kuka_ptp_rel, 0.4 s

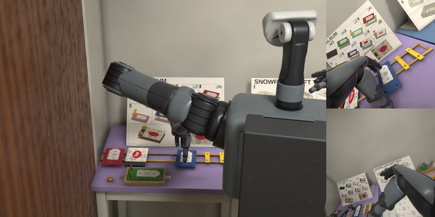R joints 18 45 8 127 -111 69 -112, 490 -92 1213, 12 85 -50, 99 -15 -1, 96, tips 17 -13 122, 29 106 123, 6 107 125, -18 107 121. L joints 71 88 -99 104 -134 32 -105, 536 352 870, 3 -1 -100, -98 -19 -3, 89, tips 17 6 123, 28 -100 125, 6 -99 125, -13 -40 67. Torso joints 699. Base. Camera -1015 39 1787, 88 23 -42, 25 -97 -1

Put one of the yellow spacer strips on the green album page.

R: PTP_REL {A1 0.01, A2 0.03, A3 0.03, A4 0.22, A5 -0.06, A6 0.07, A7 0.19}
L: PTP_REL {A1 1.61, A2 -14.70, A3 3.45, A4 -9.78, A5 2.55, A6 6.97, A7 0.51}
L: GRIP(89.1)
